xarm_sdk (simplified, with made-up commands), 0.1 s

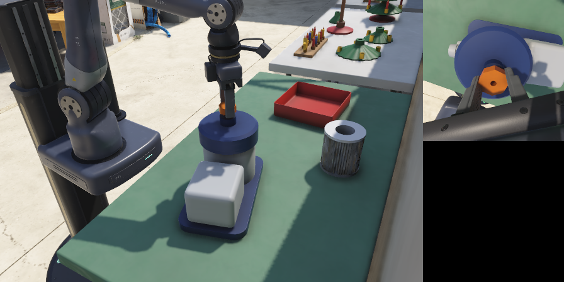R 463 121 211, 0 0 -100, 76 -65 0, 38. Camera 903 -472 605, -54 64 -55, 79 61 -6
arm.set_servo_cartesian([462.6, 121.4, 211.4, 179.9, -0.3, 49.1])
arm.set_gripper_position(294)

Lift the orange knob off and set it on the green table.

arm.set_servo_cartesian([463.1, 121.9, 212.0, 179.9, -0.2, 76.6])
arm.set_gripper_position(0)
